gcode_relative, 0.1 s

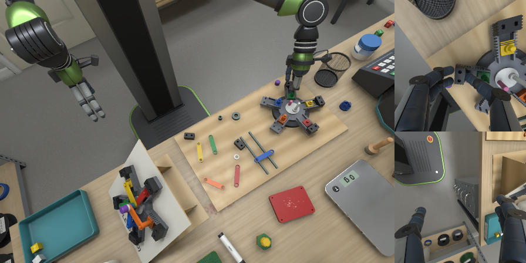R 191 -221 164, 29 0 -96, 96 0 29, 126, tips 0 -75 146, 12 74 147, -12 74 147. L 412 397 56, 0 8 -100, 81 -59 -5, 20, tips 0 18 146, 12 -20 147, -12 -19 146. Base. Camera 685 -86 697, -40 15 -90, 50 86 -8

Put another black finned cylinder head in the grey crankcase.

T2 G91 G1 X0.0 Y0.0 Z0.0 A0.0 B0.0 C0.0 S24.9
T2 M100 (thumb) 0.0 1.8 0.1
T2 M100 (index) 0.0 0.9 -0.1
T2 M100 (middle) 0.0 0.9 -0.1
